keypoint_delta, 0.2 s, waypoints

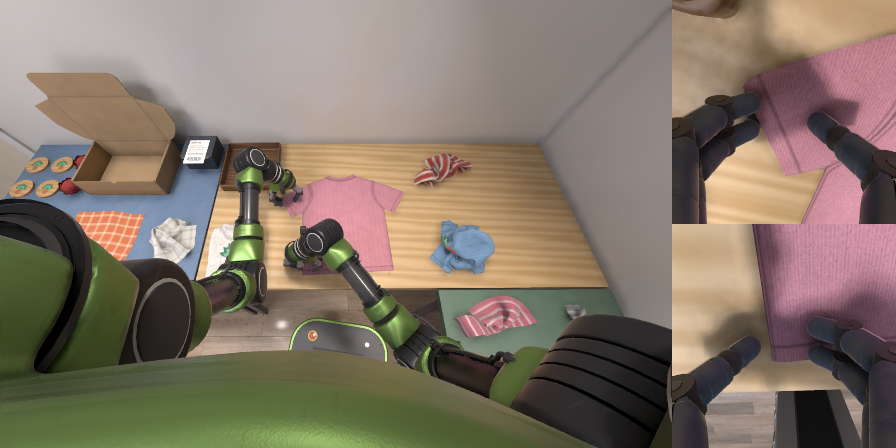R -99 790 249, 0 100 0, 100 0 6, 35, tips 0 -26 145, 12 25 146, -12 25 146. L -179 794 501, -1 100 0, 98 0 18, 35, tips 0 27 145, 12 -26 146, -12 -26 146. Base. Head 9 63. Camera 813, 0 89 45, 100 0 0

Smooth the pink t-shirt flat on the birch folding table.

R499503500496501500505501501t500500500i500500500m500500500 L501504500503500501495500499t500500500i500500500m500500500 B500500500
